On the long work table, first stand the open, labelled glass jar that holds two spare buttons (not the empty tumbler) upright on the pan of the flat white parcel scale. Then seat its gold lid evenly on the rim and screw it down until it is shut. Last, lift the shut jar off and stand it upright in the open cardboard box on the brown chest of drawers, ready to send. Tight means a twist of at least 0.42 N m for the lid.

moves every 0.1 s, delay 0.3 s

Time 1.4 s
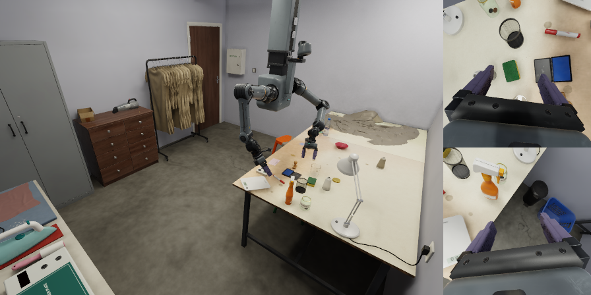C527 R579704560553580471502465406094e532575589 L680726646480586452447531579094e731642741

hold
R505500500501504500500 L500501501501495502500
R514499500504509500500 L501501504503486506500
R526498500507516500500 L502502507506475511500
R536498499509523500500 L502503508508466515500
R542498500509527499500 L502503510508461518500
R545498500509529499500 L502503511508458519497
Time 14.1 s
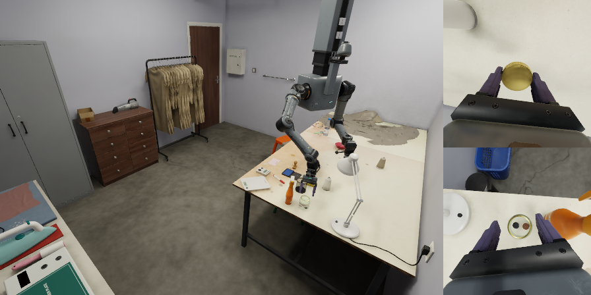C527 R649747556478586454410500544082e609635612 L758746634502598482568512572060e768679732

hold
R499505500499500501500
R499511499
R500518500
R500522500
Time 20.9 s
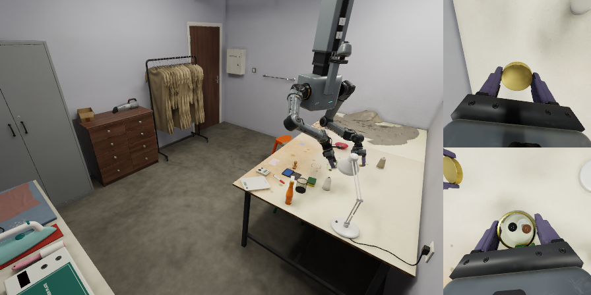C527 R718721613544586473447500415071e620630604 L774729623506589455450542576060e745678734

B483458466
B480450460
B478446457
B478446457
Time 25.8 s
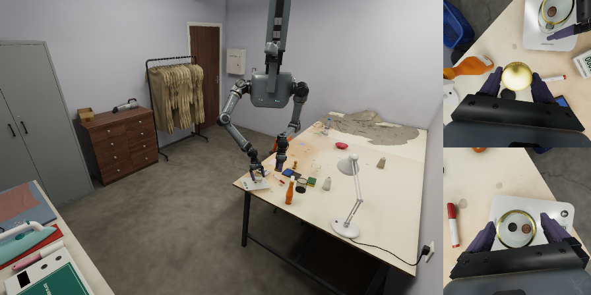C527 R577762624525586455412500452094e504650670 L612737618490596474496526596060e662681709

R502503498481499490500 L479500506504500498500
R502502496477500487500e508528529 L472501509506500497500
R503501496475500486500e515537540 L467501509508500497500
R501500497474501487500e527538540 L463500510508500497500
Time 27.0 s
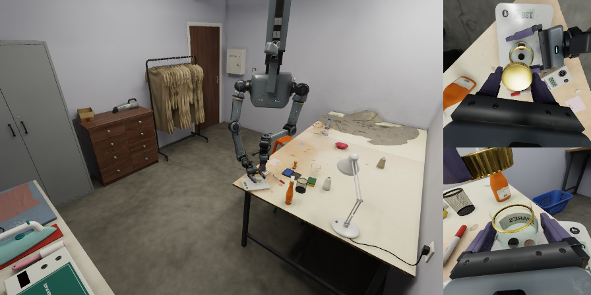C527 R579762621548523415413501451094e531677700 L580738626499600498497502600060e644678687

R501500500500500500460 L494513503502500500500
L493513502
R499500500 L496510501
R501500500500500500460 L501507500
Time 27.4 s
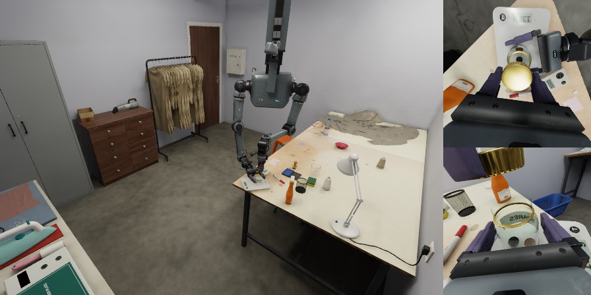C527 R580763622548520414413500451094e535678702 L578740626500600499497501600060e643678687

R501500500500500500490
R500500500500500500490 L500500500
R500500500500500500490
hold
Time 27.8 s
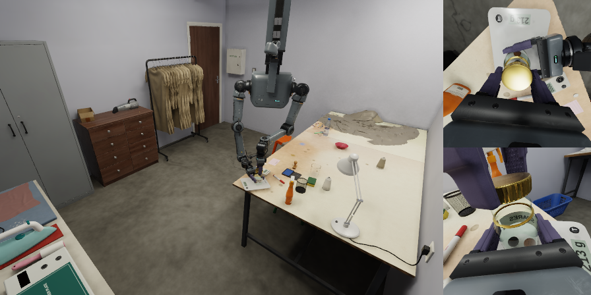C527 R579762622548520415413500451074e535678702 L577744627500600500497500600060e640677687

hold
hold
hold
L500501500
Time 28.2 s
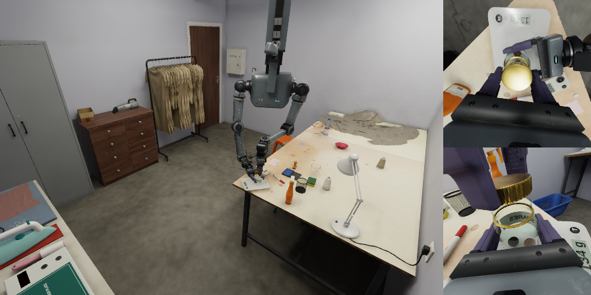C527 R579762622548520415413500451073e535678702 L577744627500600500497500600060e640677687

L499504500
L499505500
L499504500
L500504500e502500498
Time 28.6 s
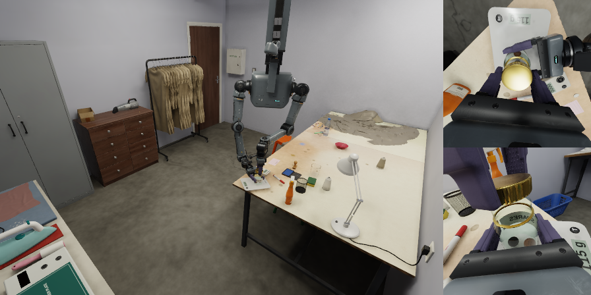C527 R579762622548520415413500451073e535678702 L577744627500600500497500600060e640677687

L500505500
L501506500
L500506500
L500505500500502500500
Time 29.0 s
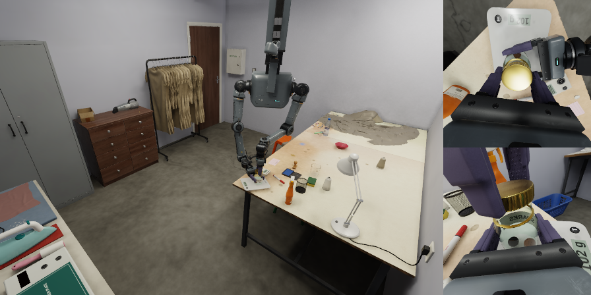C527 R579762622548520415413500451073e535678702 L576747627500600500497500600060e640677687

L500505500500505500500
L500505500500509500500
L500505500500514500500
L500505500501517500500
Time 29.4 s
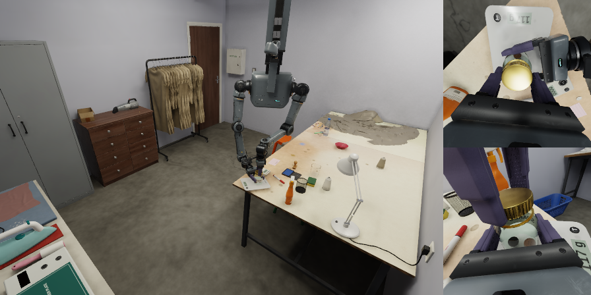C527 R579762622548520415413500451073e535678702 L576749627500600500498500600060e640677688

L501505500500518500500
L501505500500519500500
L501504500500519500500
L501504500500518500500
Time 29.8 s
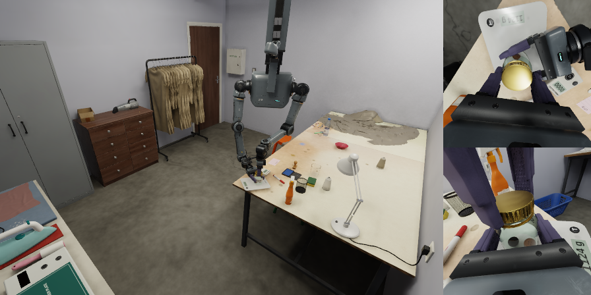C527 R579762622548521415413501451073e535678702 L576750627500600500517500599060e640677687

L501504500500518500500
L500504500500516499500
L500504500500509499500
Le503500497
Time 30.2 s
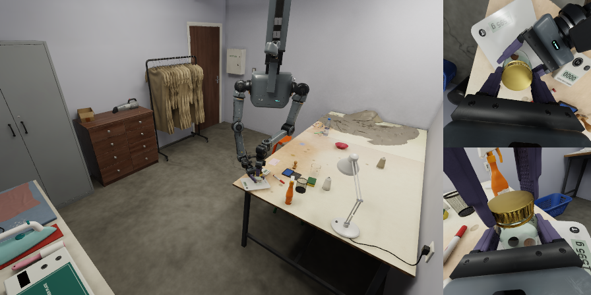C527 R579762622548520414413500451073e535678702 L576750627500600500544500590060e642677686

L501504500
L501504500500500500500
hold
L501503500500505500500
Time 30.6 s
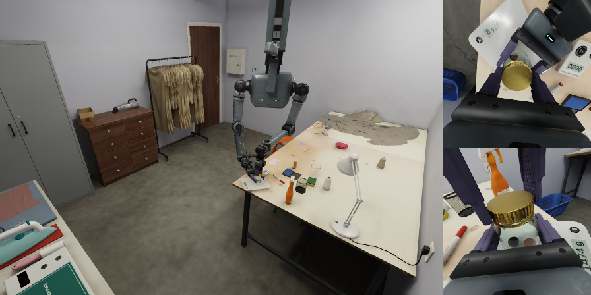C527 R579762622548520414413501452073e535678702 L576750627500600500556500583060e643677685

L501502500500518500500
L500502500500530500500
L500502500500539500500
L500501500500545500500
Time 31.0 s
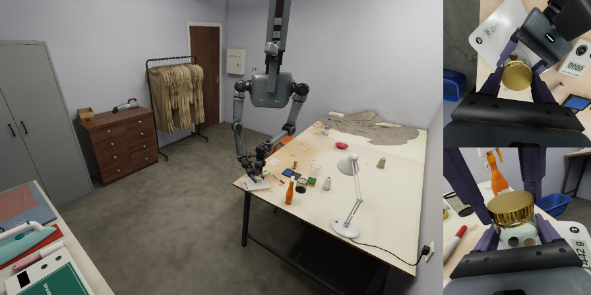C527 R579762622548520414413500451073e535678702 L576750627500600500559500581060e643677685

L500501499500547500500
L500501499500547500500
L500502499500547500500
L499502499500547500500
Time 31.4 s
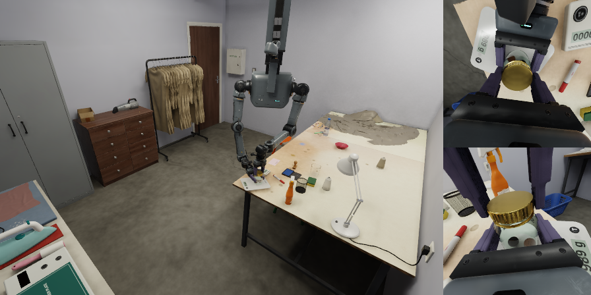C527 R579762622548521414413500451073e535678702 L576750627500600500593500538060e645677683

L499501500500546500500
L499501500500546500500
L499501500500547500500
L499501500500547500500
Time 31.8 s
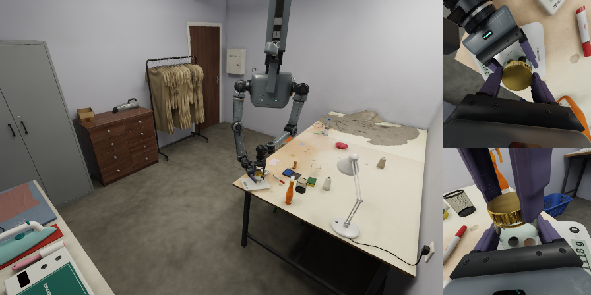C527 R579762621547521414413501452073e534678702 L576750627500600501595500468060e645676678

L499501500500547501500
L499502500500547501500
L498502500500547500500
L498501501500547500500
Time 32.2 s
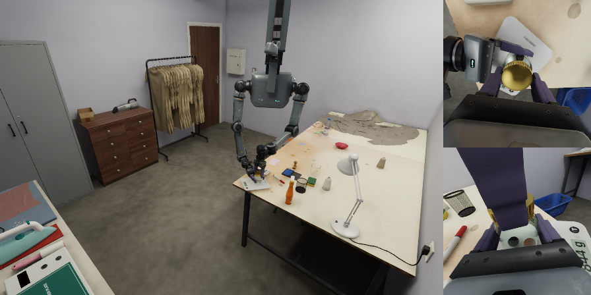C527 R579762621548521414413501452073e534678702 L576750627500600501551500414060e645674671

L499501501500547501500
L499501501500547501500
L499501501500545501500
L499501501500542501500
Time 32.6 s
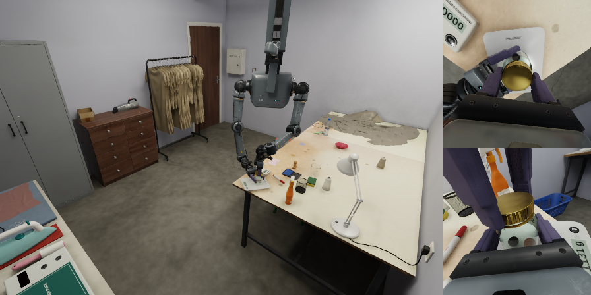C527 R579762621548520414413501451073e535678702 L576750626501600501483501402060e645669661

L499501501500538501500
L499502501500533500500
L499502502500531500500
L499501502500530501500
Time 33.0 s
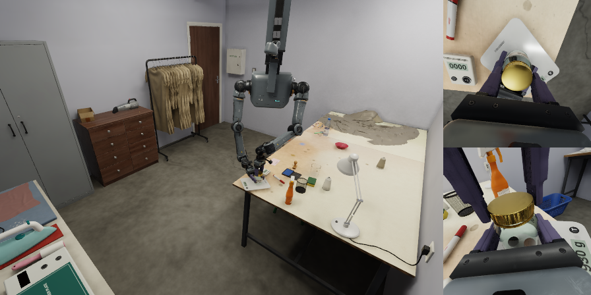C527 R579762622548521414413500451073e534678702 L576751626500600500425500434060e646664653

L500501501501530501500
L500501501501531500500
L500501502500527500500
R500500501500500500500 L500500500500490500500
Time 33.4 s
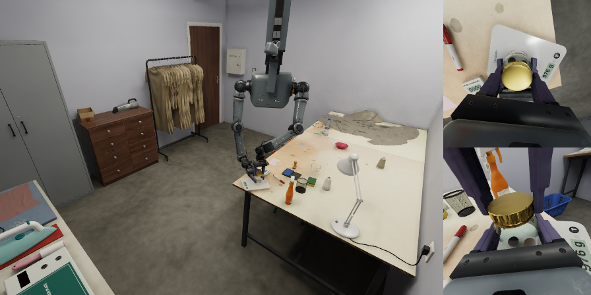C527 R579762622547520414412500452073e535678702 L576751626500600500403500476060e645661649

L501500500
R499500499
hold
hold
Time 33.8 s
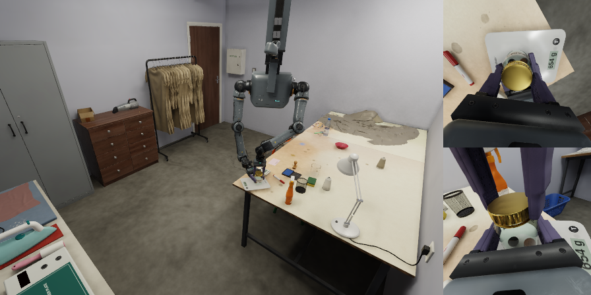C527 R579762622547520414412500452074e535678702 L576751626501600500400501496060e645659647

L500500500500502500500
L499500500500507500500
L500500500500511500500
L500500501500512500500
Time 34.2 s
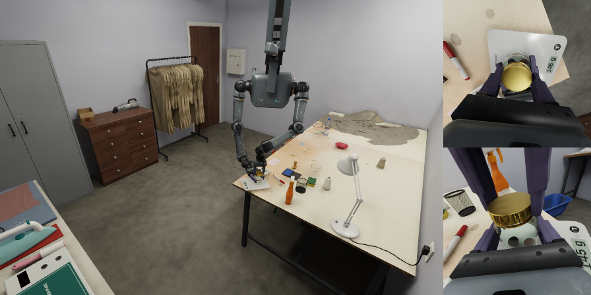C527 R579762622548520414413500451073e535678702 L576751626501600500400501491060e645659647

L500500501500509500500
hold
hold
R501500500500497500520 L501500500500502500522
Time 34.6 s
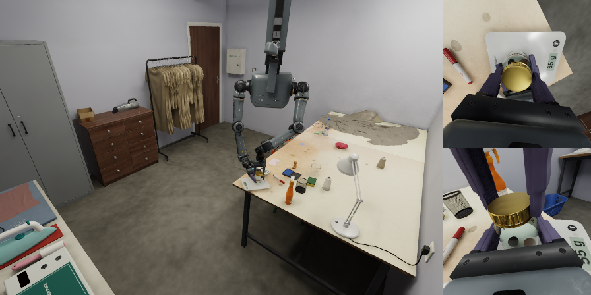C527 R579762622544520412410500455073e536678703 L576751626500600500400500502060e645659646

hold
hold
L500500500
hold
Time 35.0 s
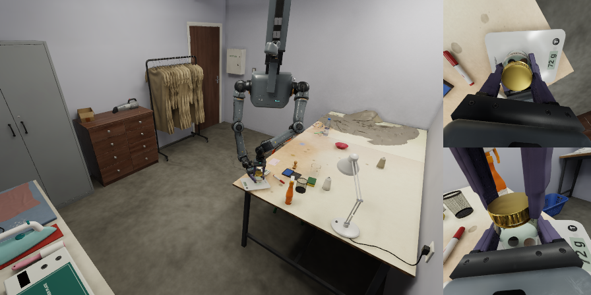C527 R579762622544520413411500455073e535678703 L576751626500600500400500504060e645658646

L500500499500501500500
L500500500
hold
hold
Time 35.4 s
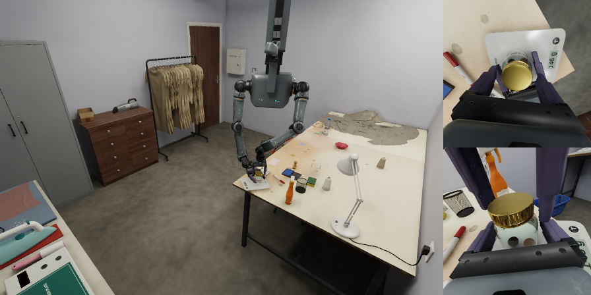C527 R579762622546520414412500453093e535678702 L576751627500600500400500506082e645658646

L500490500
R500500499501500500500 L501478499
R500500499504500502500 L507468496499497500500
R499500499508500504500 L515463493497492501500e521495490
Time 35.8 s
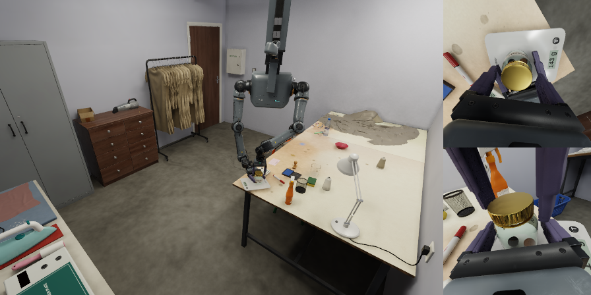C527 R579762622546520414412500453093e535678702 L576751627500600500400500506082e645658646

R498501500512500506500 L525465488494487502500e534490483
R500501501515500508500 L536471485492483503500e543483479
R501500502517499509500 L543478483492480504500e549479479
R500500502518499509500 L545484482492479505500e551476482
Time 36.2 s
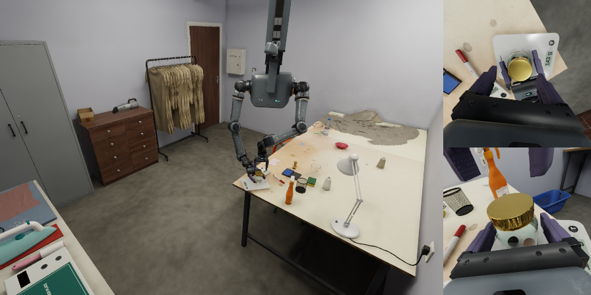C527 R579762621545527415412500453093e525675698 L579737625499600498400499501082e651657643

R499500502519500509500 L546487482492478505500e552473486
R500499503520500509500 L546487482492478506500e552476495
R499498502519499510500 L546487481492479508500e554483506
R499499502519499510500 L546487482491479509500
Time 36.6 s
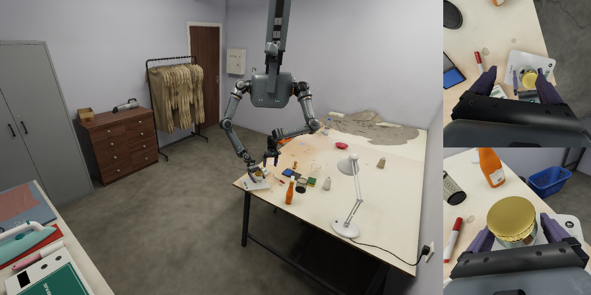C527 R578763622540553425412499453093e508666688 L597727618496599484404492472082e672648635

R499499503518500508500 L545487482492479509500
R499498503516500507500 L544487482492480509500e552489525
R498499502514500507500 L539488484493483509500e547489527
R500499501512500506500 L534490487494486509500e539485524
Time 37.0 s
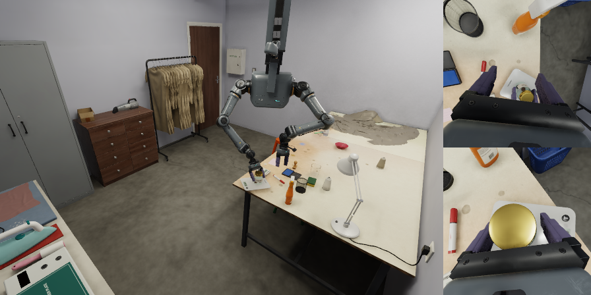C527 R578762623530577444412499452093e502657680 L618721611493595469420476445082e696640637

R500499501509500504500 L527491489495489507500
R499500501507500503460 L519493491496492505500
R499500501504500502460 L509497496498496503500
R500500500502500501460
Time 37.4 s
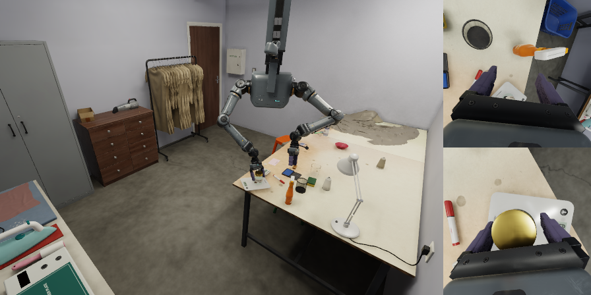C527 R577761624521590461412500452093e503654675 L635716604491590457442460429082e716634648

L500500500
R500500499500500500460
R500500500499500500460
R500500500500500500490
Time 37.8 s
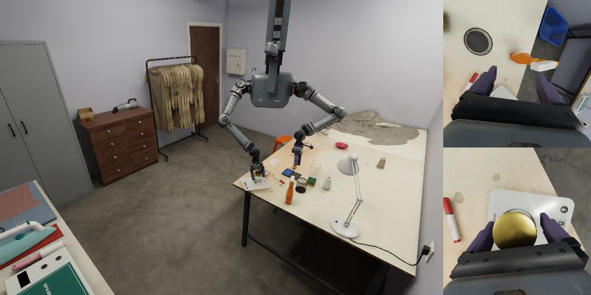C527 R577761625518593468413500451085e505654673 L641714602490587453449454427082e722631652

R500500500500500500490
R500500499500500500490
hold
R500500500
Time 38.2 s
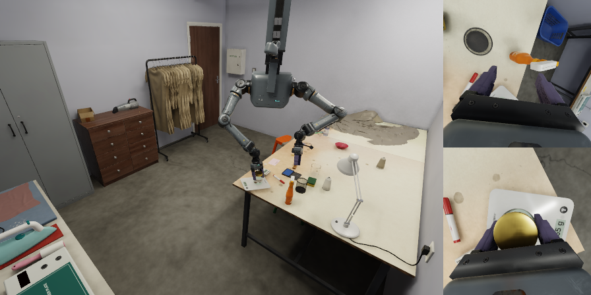C527 R577761625518593468413500451070e505654673 L641714602490587453449454427082e722631652

hold
hold
hold
R500489500
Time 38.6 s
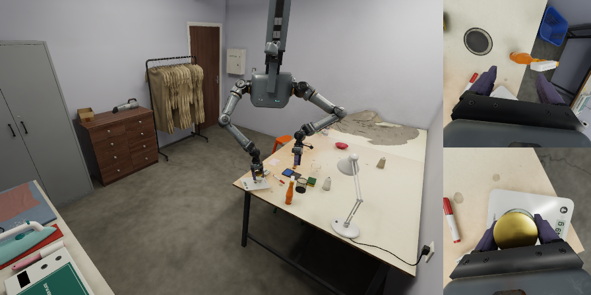C527 R577761625518593468413500451070e505654673 L641714602490587453449454427082e722631652

R499476500
R494464499500502500500
R488456499501504500500
R479454498502507500500e474479502
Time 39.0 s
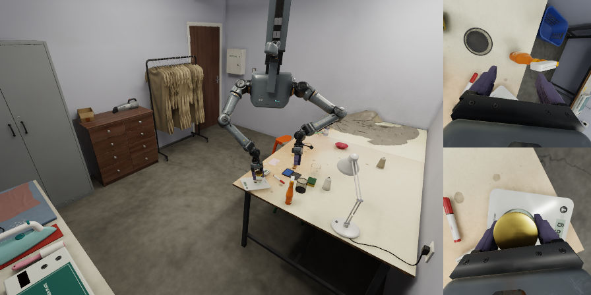C527 R577760625518593468413500451070e504653673 L641714602490587453449455427082e722631652

R470458498502510500500e473479505
R462464497503512500500e473480509
R456469497503514500500e474480511
R454471497503515500500
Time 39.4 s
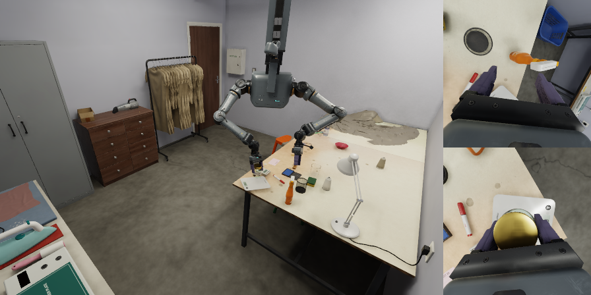C527 R572741624516593468410500457070e494645673 L641714602490587453449454427082e722631652

R453471497503515501500
R453472497502515501500
R453472497502516501500
R453472498502516501500
